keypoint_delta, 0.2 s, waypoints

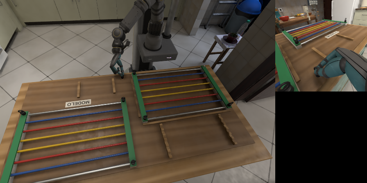R -54 576 521, 53 68 -51, -77 13 -62, 0, tips 13 34 105, 14 43 105, 5 36 62. Base. Camera 612, 5 82 58, 100 -6 0

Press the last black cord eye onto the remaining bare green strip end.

R501489500t500504498i501494498m500500497 B500500500
